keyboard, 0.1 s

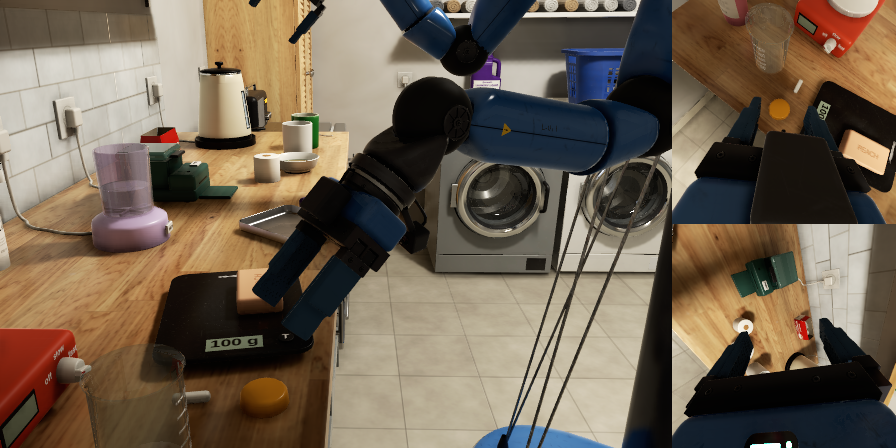R -121 -12 1206, -67 74 5, -73 -67 12, 94. L -48 241 469, -62 71 -33, -47 0 88, 63. Camera 338, 0 33 94, 100 1 0

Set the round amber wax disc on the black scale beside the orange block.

R> f3 L> f3
